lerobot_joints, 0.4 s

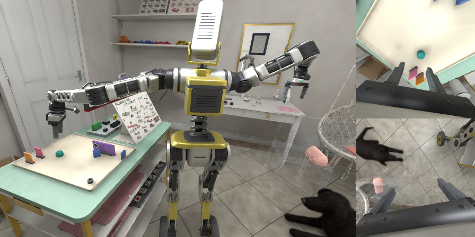R joints 29 129 -54 84 -54 78 143, 192 -649 339, 0 0 -100, 0 100 0, 110. L joints 106 128 -108 65 -104 75 -133, 2 760 136, -5 16 -99, -96 -27 0, 56. Torso joints 445. Base. Camera -798 164 560, 93 -6 -37, -5 -100 4
{"right_j1.pos": 28.9, "right_j2.pos": 128.8, "right_j3.pos": -54.4, "right_j4.pos": 83.6, "right_j5.pos": -53.9, "right_j6.pos": 77.9, "right_j7.pos": 142.7, "right_grip.pos": 100, "left_j1.pos": 106.1, "left_j2.pos": 128.0, "left_j3.pos": -107.7, "left_j4.pos": 65.2, "left_j5.pos": -104.1, "left_j6.pos": 74.8, "left_j7.pos": -133.3, "left_grip.pos": 51, "t1.pos": 444.8, "forward.pos": 0.0, "left.pos": 0.0, "turn_left.pos": 0.0}

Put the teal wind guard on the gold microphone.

{"right_j1.pos": 28.9, "right_j2.pos": 128.8, "right_j3.pos": -54.4, "right_j4.pos": 83.6, "right_j5.pos": -53.9, "right_j6.pos": 77.9, "right_j7.pos": 142.7, "right_grip.pos": 100, "left_j1.pos": 114.3, "left_j2.pos": 128.9, "left_j3.pos": -119.6, "left_j4.pos": 58.4, "left_j5.pos": -107.0, "left_j6.pos": 65.3, "left_j7.pos": -133.0, "left_grip.pos": 51, "t1.pos": 444.8, "forward.pos": 0.0, "left.pos": 0.0, "turn_left.pos": 0.0}
